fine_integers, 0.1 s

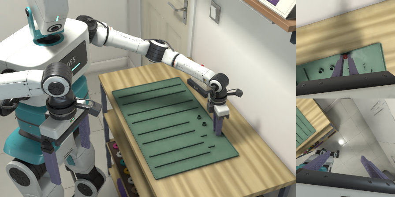R 372 -347 405, 0 0 -100, 0 -100 0, 128. L 606 351 19, 7 4 -100, 61 -79 1, 17. Base. Camera 837 -897 1149, -32 72 -61, 91 41 0
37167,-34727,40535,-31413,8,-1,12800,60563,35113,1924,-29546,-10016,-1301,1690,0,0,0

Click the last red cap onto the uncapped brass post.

37166,-34721,40539,-31415,8,-2,12800,60522,35204,2624,-29546,-10018,-1302,0,6,-2,-4
